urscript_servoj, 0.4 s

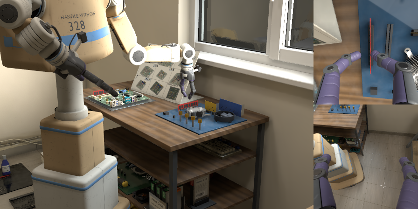R joints 24 90 -24 118 -52 34 153, 325 -311 369, 19 74 -65, 93 -35 -12, 126, tips 0 -74 146, 0 74 147. L joints 7 21 48 73 -10 -87 110, 245 644 73, -3 17 -98, 87 -49 -12, 17, tips 0 17 146, 0 -17 147. Torso joints 626. Base. Camera 920 -1224 651, -39 87 -30, 91 41 -1
servoj([0.4160, 1.5681, -0.4145, 2.0512, -0.9029, 0.5949, 2.6746]) # right
rq_move(0) # right
set_thumb([0.000, -0.074, 0.146]) # right
set_index([0.000, 0.074, 0.147]) # right
servoj([0.1253, 0.3601, 0.8365, 1.2800, -0.1744, -1.5183, 1.9217]) # left
rq_move(220) # left
set_thumb([0.000, 0.017, 0.146]) # left
set_index([0.000, -0.017, 0.147]) # left
set_torso([0.626])
set_base([0.000, 0.000, 0.0000])

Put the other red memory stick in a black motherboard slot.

servoj([0.4153, 1.5691, -0.4149, 2.0517, -0.9019, 0.5957, 2.6748]) # right
servoj([0.1660, 0.3821, 0.8192, 1.1913, -0.1673, -1.4941, 1.9184]) # left
set_base([0.000, 0.000, -0.0001])
